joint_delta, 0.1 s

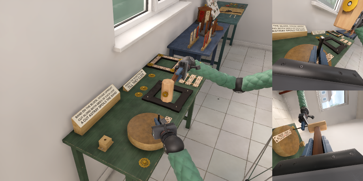R joints 36 32 -32 112 -62 52 -141, 699 -7 1060, -3 100 4, 2 -4 100, 30. L joints 15 66 -29 127 -112 14 -4, 691 257 941, 69 -71 -17, -71 -70 0, 8. Torso joints 628. Base. Camera 376 1005 1688, 42 -71 -57, -86 -50 -1

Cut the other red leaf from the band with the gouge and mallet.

R493496506501507501489490 L500500500500500500500492 B500500500
